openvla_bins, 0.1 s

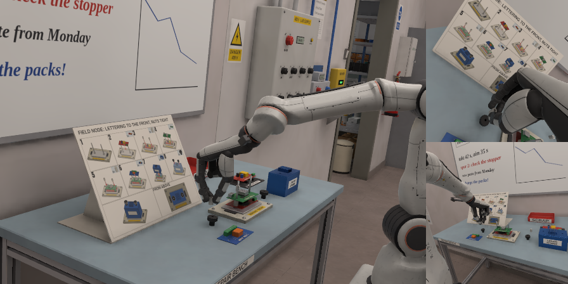R -6 150 1346, -13 96 24, -85 -23 47, 4, tips 21 50 176, 33 75 178, 9 75 178, -14 59 84, -30 57 76. Base. Camera 513, 10 -97 -21

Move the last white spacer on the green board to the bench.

120 139 120 128 128 128 0 128 128 128 128 128 128 128 128 128 128 128 128 128 128 128 128 128 128
